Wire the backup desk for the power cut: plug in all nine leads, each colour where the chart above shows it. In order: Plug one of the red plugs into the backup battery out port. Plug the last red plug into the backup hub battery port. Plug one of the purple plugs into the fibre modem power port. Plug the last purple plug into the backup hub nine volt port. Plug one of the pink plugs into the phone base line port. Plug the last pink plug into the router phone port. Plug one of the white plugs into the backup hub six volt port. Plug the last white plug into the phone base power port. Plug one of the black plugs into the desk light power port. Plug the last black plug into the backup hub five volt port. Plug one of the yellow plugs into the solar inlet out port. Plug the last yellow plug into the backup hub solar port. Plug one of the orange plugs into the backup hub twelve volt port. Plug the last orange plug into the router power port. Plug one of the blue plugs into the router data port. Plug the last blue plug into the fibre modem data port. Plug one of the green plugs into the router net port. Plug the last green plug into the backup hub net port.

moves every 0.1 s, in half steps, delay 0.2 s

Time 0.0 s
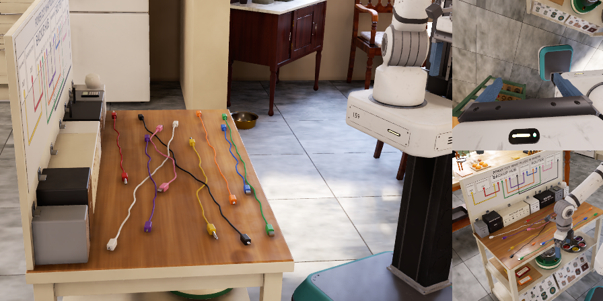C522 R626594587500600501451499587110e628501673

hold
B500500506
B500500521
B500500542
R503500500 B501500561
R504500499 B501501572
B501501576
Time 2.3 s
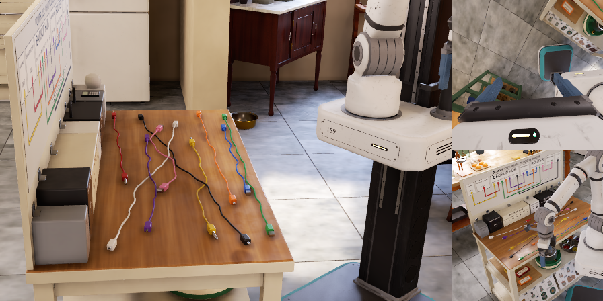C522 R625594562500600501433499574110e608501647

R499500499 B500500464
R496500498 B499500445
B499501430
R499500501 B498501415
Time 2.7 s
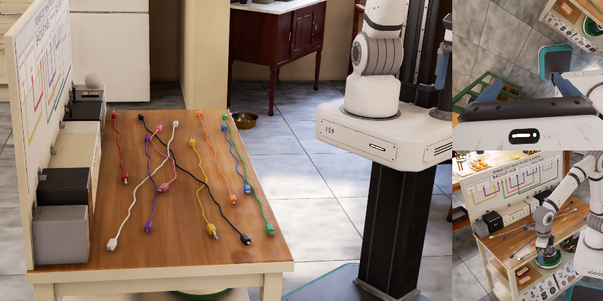C522 R622594562500600501435499576110e606501646

B498500403
R497500500 B498500393
R497500500 B498501389
R501500499500502500500 B499500389
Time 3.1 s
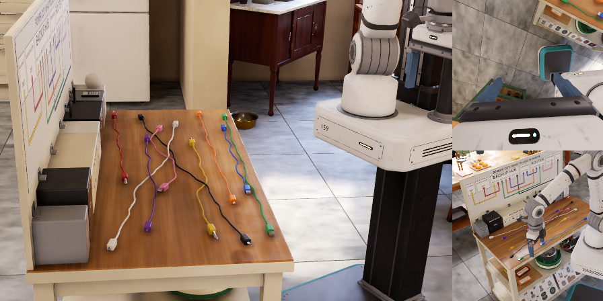C522 R603594562500600501447499585110e601501648

R499500501 B500499390
B499501396
B499501408
R506500497 B501498425
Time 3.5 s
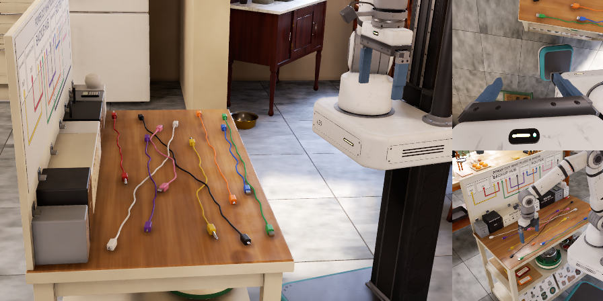C522 R577594568500600501468500595110e595501651

B500499437
B500499451
R509500495 B503498470
R499500501500498500500 B510497483
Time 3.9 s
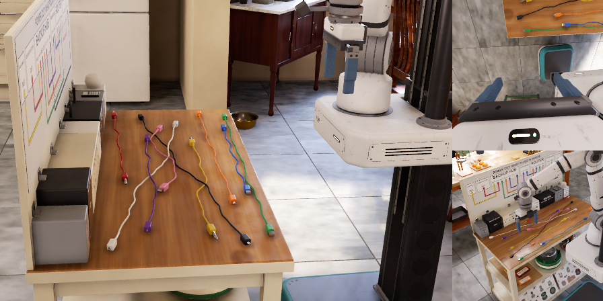C522 R559594575501600500485500599110e591501654

R500500500 B521498490
B531498495
B537499501
B536500503
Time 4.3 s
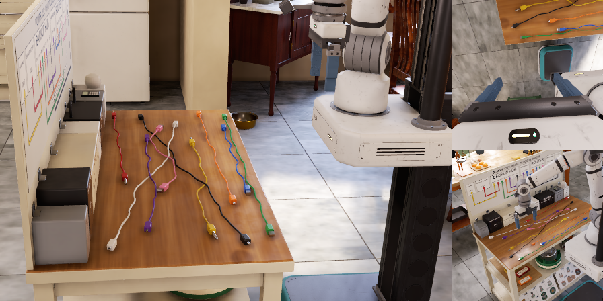C522 R551594577500600501489499599110e586501655

B530500504
B519500505
hold
hold
